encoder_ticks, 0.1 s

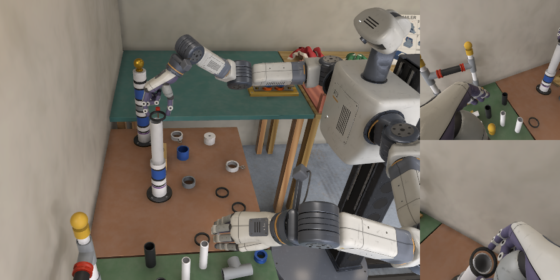R joints 82 13 -43 66 44 -89 42, 729 -78 368, 2 24 -97, 100 -6 1, 31, tips 15 15 124, 15 78 125, 6 44 72, -10 41 64, -22 40 57. L joints 75 69 -47 75 109 -80 6, 576 415 368, -10 -52 -85, -98 20 -1, 96, tips 15 12 123, 21 -106 124, 4 -106 125, -13 -107 122, -28 -104 102. Torso joints 628. Camera 783 916 1015, -18 -78 -61, -98 19 5
2980,2196,1557,2797,2547,1036,2531,31,15,15,124,15,78,125,6,44,72,-10,41,64,-22,40,57,2905,2831,1510,2904,3284,1138,2113,96,15,12,123,21,-106,124,4,-106,125,-13,-107,122,-28,-104,102,628

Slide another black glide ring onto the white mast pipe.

2969,2194,1572,2790,2531,1043,2518,28,15,18,124,15,76,126,6,44,72,-10,41,64,-21,40,57,2905,2832,1510,2904,3285,1138,2113,96,15,12,123,21,-106,124,4,-106,125,-13,-107,122,-28,-104,102,627
